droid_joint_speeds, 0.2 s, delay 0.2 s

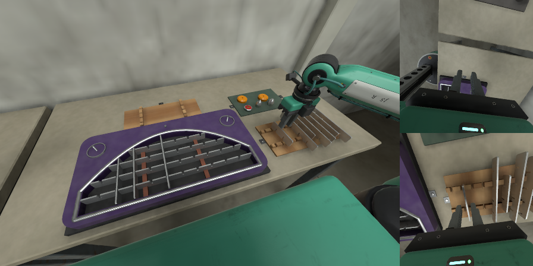R joints 90 90 -86 126 -87 94 34, 401 -448 937, 0 0 -100, 3 -100 0, 22. L joints 149 83 -121 113 -73 112 -58, 414 482 1107, 0 0 -100, 100 0 0, 22. Torso joints 559. Base. Head -17 50. Camera 126 -22 1345, 61 -19 -77, -29 -96 0

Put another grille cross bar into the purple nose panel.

[-0.07, 0.02, -0.04, 0.03, -0.06, -0.09, -0.01, 0.80, 0.00, 0.00, 0.00, 0.00, 0.00, 0.00, 0.00, 0.80, 0.000, 0.000, 0.000, 0.00, 0.00, 0.00]
